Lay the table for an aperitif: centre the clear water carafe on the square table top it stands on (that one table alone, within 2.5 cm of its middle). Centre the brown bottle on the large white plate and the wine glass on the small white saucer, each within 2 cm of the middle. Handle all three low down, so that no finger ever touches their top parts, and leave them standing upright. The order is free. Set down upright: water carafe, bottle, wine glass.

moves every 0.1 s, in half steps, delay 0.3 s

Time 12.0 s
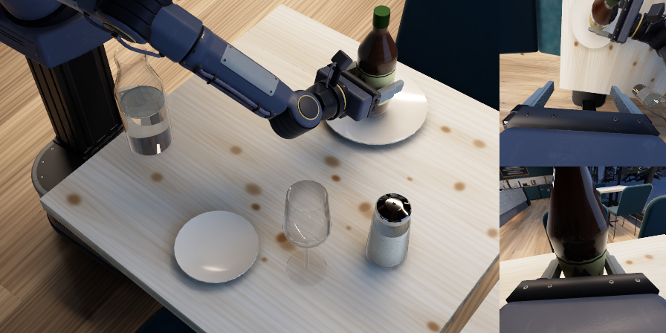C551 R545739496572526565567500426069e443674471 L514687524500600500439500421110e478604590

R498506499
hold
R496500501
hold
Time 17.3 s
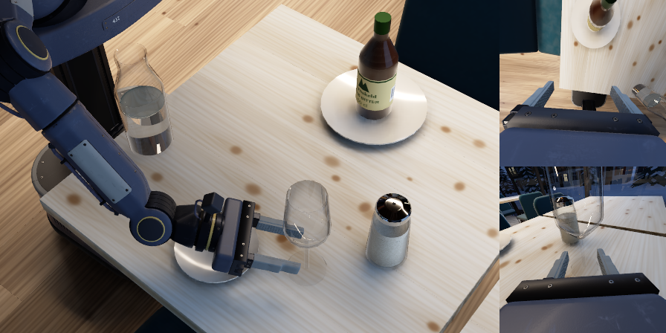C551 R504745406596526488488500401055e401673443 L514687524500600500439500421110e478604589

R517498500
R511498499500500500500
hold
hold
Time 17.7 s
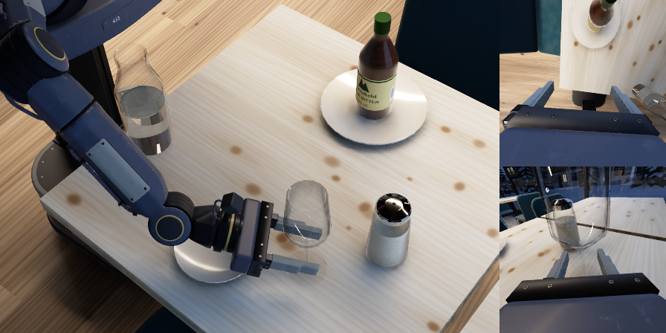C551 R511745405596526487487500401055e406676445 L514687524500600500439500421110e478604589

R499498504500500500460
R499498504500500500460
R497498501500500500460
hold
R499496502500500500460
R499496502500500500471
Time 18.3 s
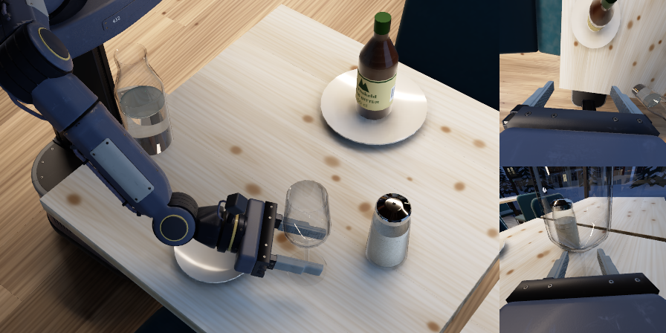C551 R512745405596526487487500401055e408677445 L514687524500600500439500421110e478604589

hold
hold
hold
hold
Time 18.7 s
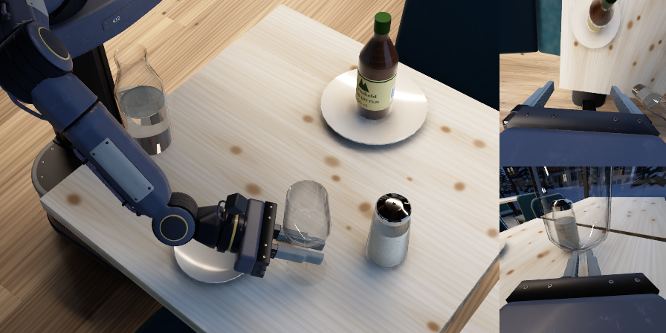C551 R511745405596526487487500401015e408677445 L514687524500600500439500421110e478604589

hold
R499490504
R499480504
R499470502
R499468502
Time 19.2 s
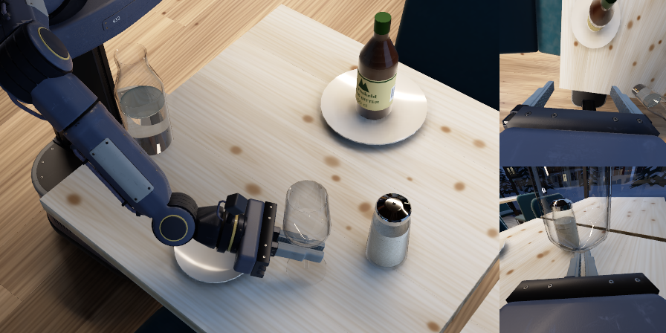C551 R511745405596526487487500401007e408677445 L514687524500600500439500421110e478604589

R499470502
R499476502
hold
hold
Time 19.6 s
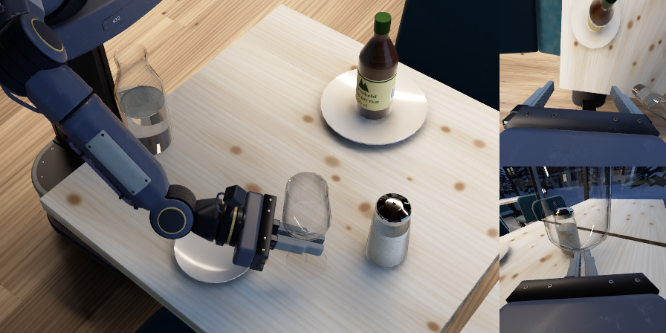C551 R511740405596526487487500401007e406673445 L514687524500600500439500421110e478604589

hold
R490496505500498500500
R476494509500496500500
R461492514498492499500
R449492518500488500500
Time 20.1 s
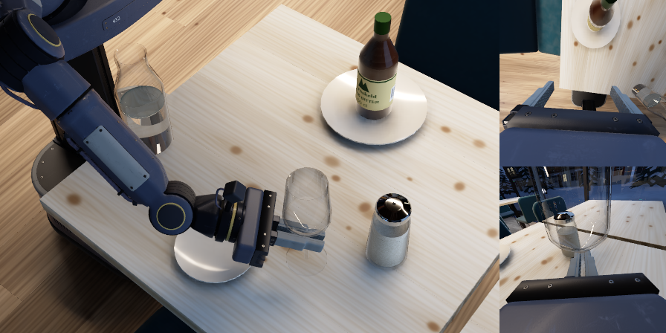C551 R511738405596526487487500401007e406670445 L514687524500600500439500421110e478604589

R437490523500484500500e472472495
R428492526500482500500
R422492530500478500500
R420492529500476500500
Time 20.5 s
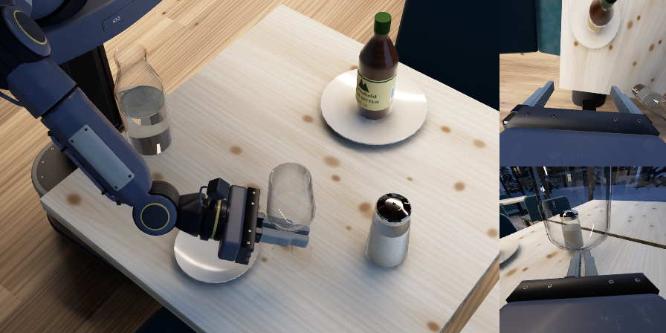C551 R504737407596526492492500400007e401667444 L514687524500600500439500421110e478604589

R425494527500478500500
R432498525500478500500
R446504522500482500500
R458508517500486500500
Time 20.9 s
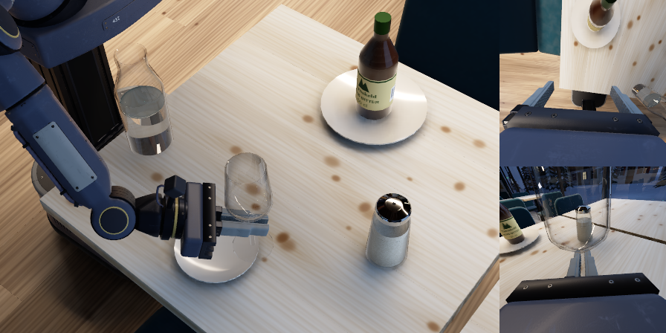C551 R488736413596526506507500400007e393661443 L514687524500600500439500421110e478604589

R473512512500490500500
R489514507
R497508503
hold
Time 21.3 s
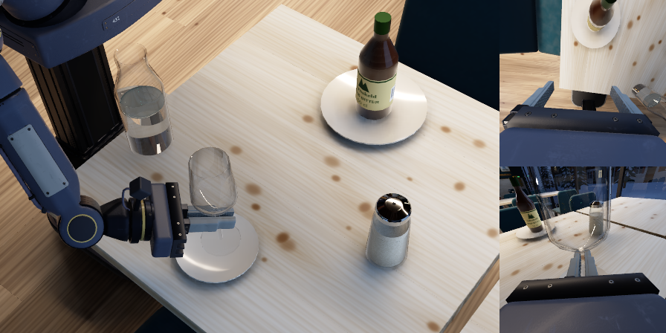C551 R476737417595526519519499402007e388659442 L514687524500600500439500421110e478604589

hold
hold
R499508502
R499516502
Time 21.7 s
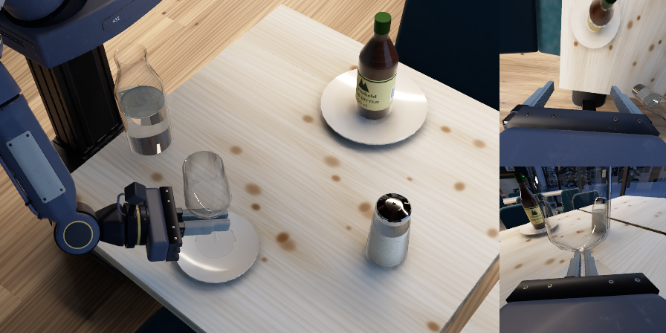C551 R474739417594526521522500402007e388661442 L514687524500600500439500421110e478604589

R499520502
R499514502
R499512504
R499510502
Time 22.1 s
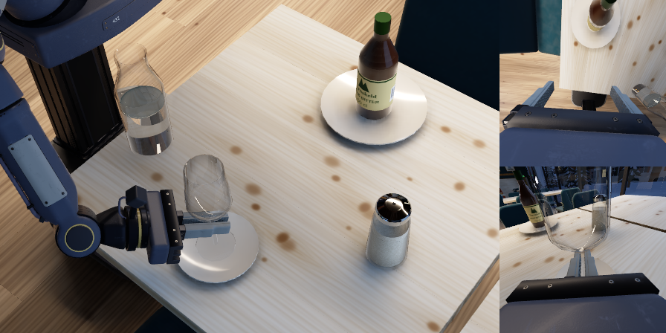C551 R474741417594526521522500402007e388663442 L514687524500600500439500421110e478604589

hold
R499504502500500500528
hold
hold
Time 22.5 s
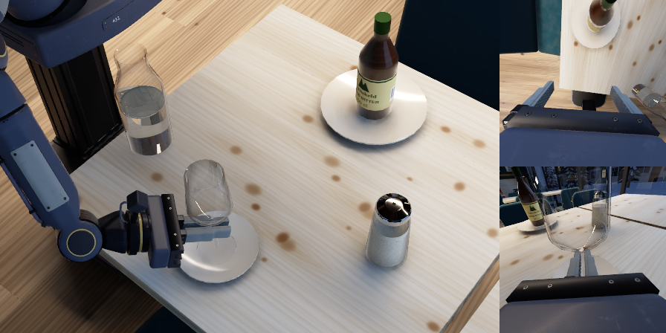C551 R475744417594526521522500402007e388666441 L514687524500600500439500421110e478604589

hold
hold
hold
R497496503500500500520
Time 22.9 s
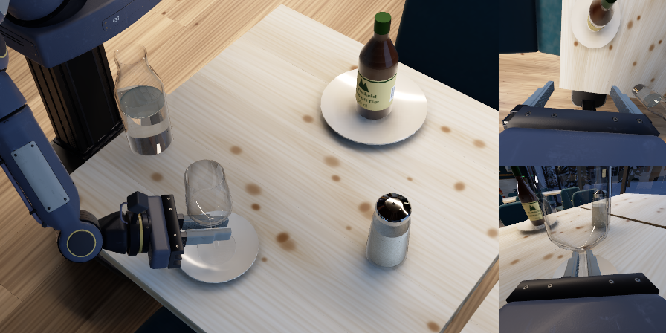C551 R474744417594526521522500402021e388666441 L514687524500600500439500421110e478604589

R484496499
R468496495
R448496491
R434494490500500500540
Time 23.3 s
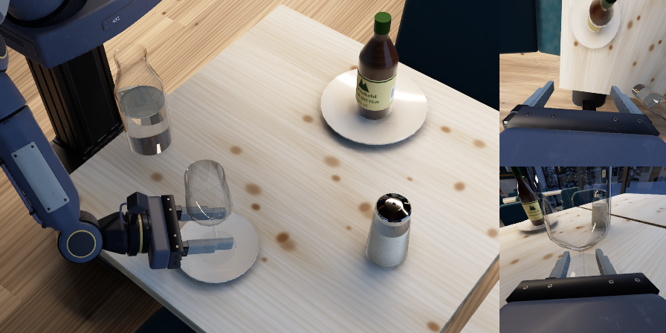C551 R474744417594526521522500402055e388666441 L514687524500600500439500421110e478604589

R428492494500496500540
R438490508498492499540
R442492533498484499500
R439494559500474500500
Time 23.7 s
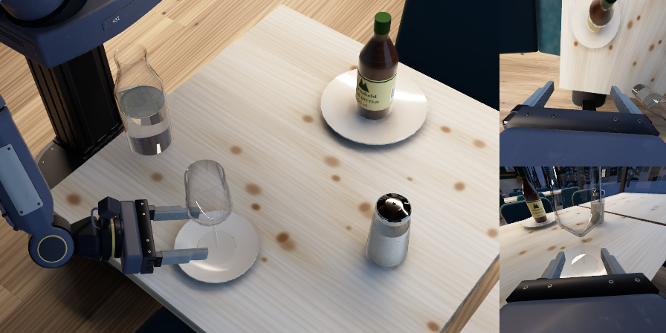C551 R462744415594526521521500402077e383665441 L514687524500600500439500421110e478604589

R439494578500468500500
R440494589500464500500
R439496597500460500500
R441498598500460500500
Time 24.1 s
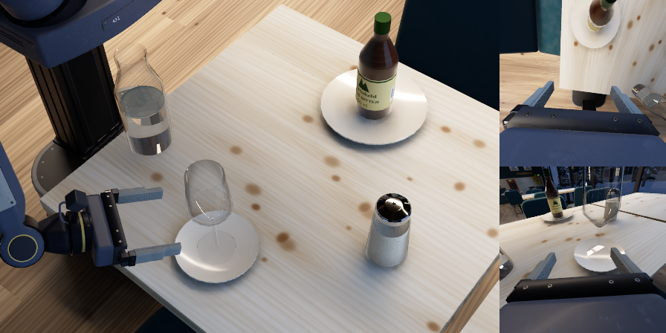C551 R449742423591526534535500406110e377662441 L514687524500600500439500421110e478604589

R440500600500460500500e509486503
R443500599500460500500
R453502594500464500500
R462504584500468500500
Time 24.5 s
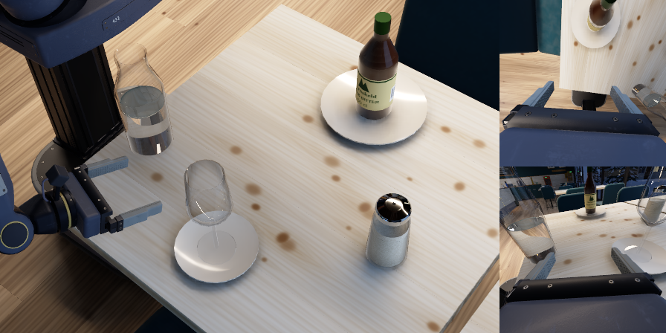C551 R436742443578526557559500419109e375658442 L514687524500600500439500421110e478604589

R476504564500476500500
R489502543500484500500
R496502524
hold
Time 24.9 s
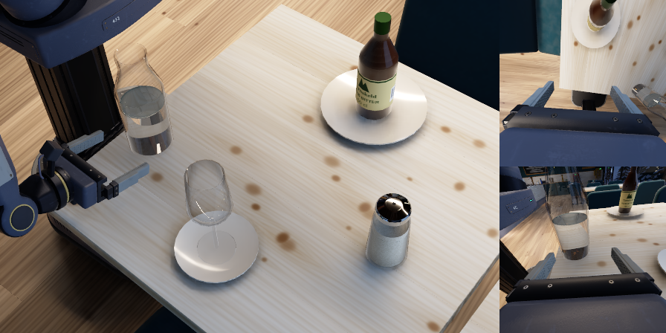C551 R427743461563526574576499435109e377655443 L514687524500600500439500421110e478604589

hold
hold
R506496513
R513496524
R522496535
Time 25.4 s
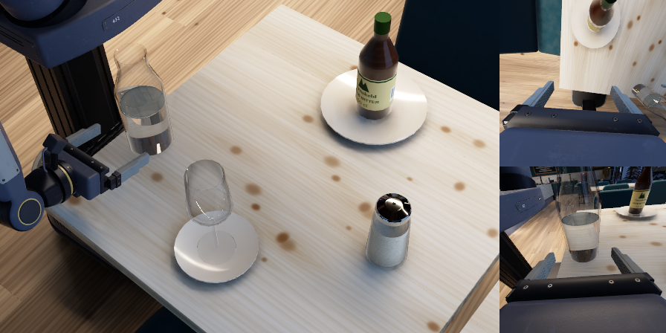C551 R426744465559526576579500439109e378655443 L514687524500600500439500421110e478604589

R527496543
R532496547
R532498547
R527500539
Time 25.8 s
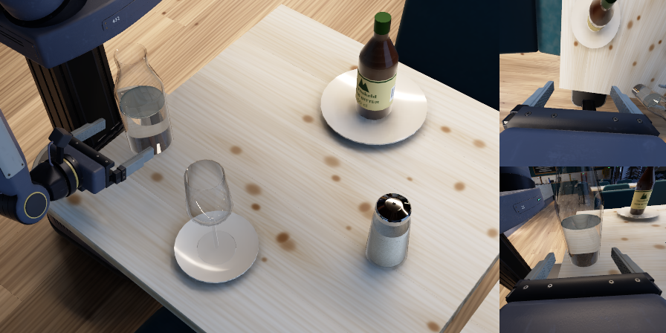C551 R429743469559526576579500439109e379654443 L514687524500600500439500421110e478604589

R521498531
R516498522
R511498517
R506498513
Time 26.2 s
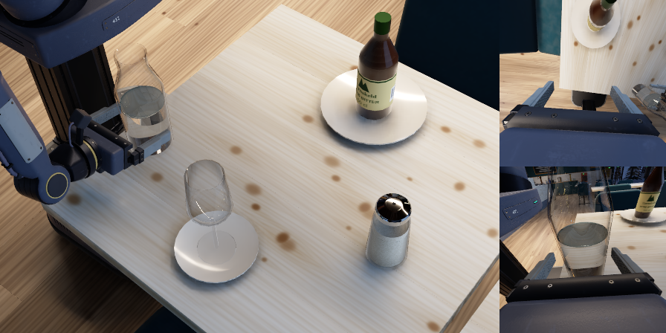C551 R435743478559526576579499439109e382652443 L514687524500600500439500421110e478604589

hold
hold
R500500500500500500460
R500500500500500500460
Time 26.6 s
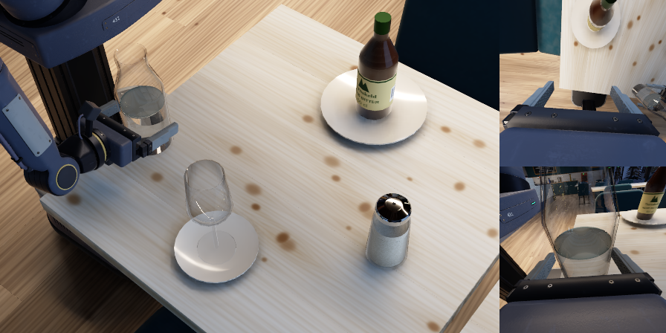C551 R438743481559526577579500439109e384652444 L514687524500600500439500421110e478604589

R499498502500500500460
hold
hold
R499500502500500500460
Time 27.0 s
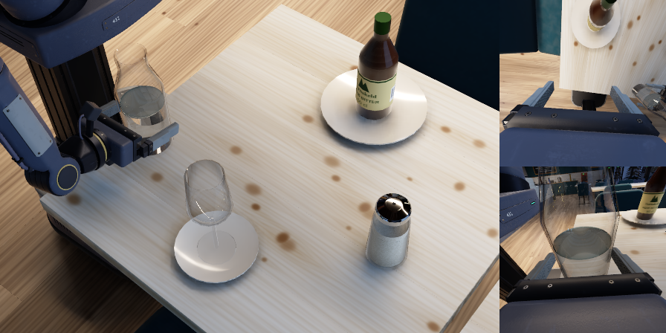C551 R438743481559526577579500439109e384653444 L514687524500600500439500421110e478604589

R499500504500500500460
R499500504500500500490
R499498502500500500490
R499490502500500500490
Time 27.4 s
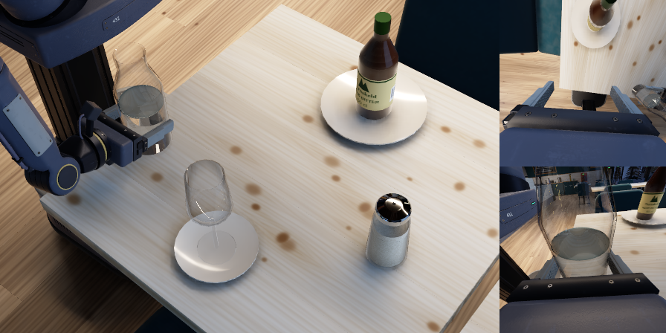C551 R438743481559526577579500439084e384652444 L514687524500600500439500421110e478604589

R499482502
R499470504
R499464504
R499466502
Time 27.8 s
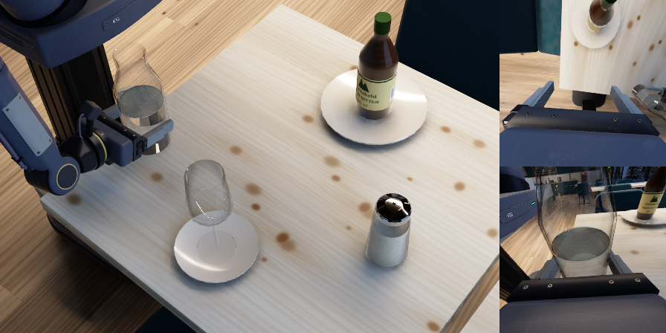C551 R438742481559526576579500439084e384652444 L514687524500600500439500421110e478604589

R499472502
hold
R499492502
hold
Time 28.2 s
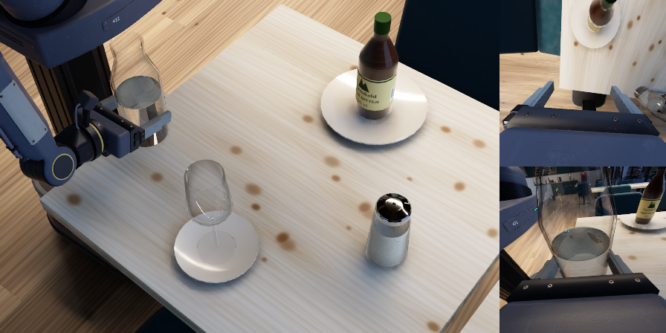C551 R438737481559526576579500439084e383647445 L514687524500600500439500421110e478604589

hold
R511494498500502500500
R526494492500506500500
R543496487500512500500
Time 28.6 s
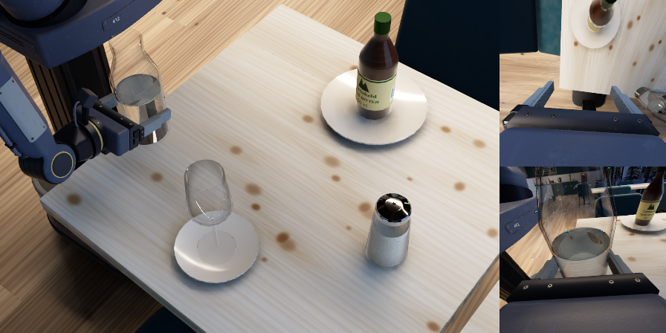C551 R438736481559526577579500439084e383645446 L514687524500600500439500421110e478604589

R555496483500516500500
R567496477501520498500
R580496471501524498500
R586496471500526500500
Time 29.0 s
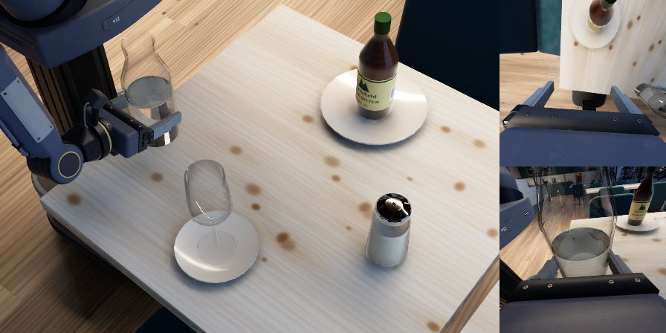C551 R445736479563526573575500434084e384646446 L514687524500600500439500421110e478604589

R589494469498528499500
R590494468500530500500
R588496467500530500500
R590496468501532498500
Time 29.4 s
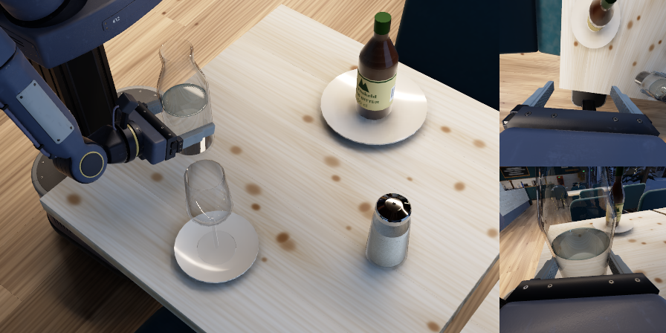C551 R462736473575526561563500422084e387648445 L514687524500600500439500421110e478604589

R590496468499532497500
R588496467498532499500
R586496466500532500500
R585498468500532500500
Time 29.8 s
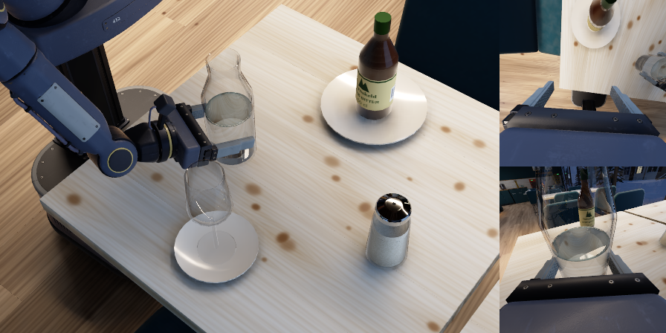C551 R482736465587526542544500410084e391652445 L514687524500600500439500421110e478604589

R583498467498532499500
R571502474498530499500
R557506477501524498500
R538510483501516498500
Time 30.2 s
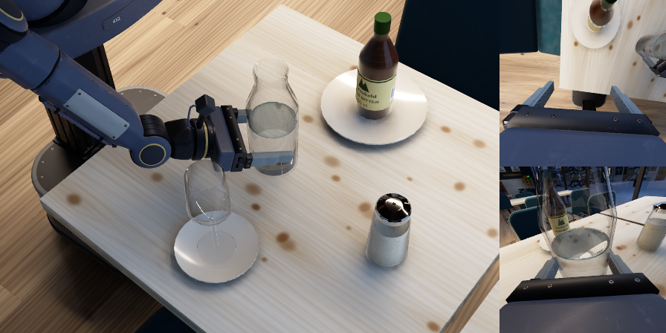C551 R500737458594526521522500402084e397658444 L514687524500600500439500421110e478604589

R525510490498510499500
R510512497498506499500
R503512499
R498510499
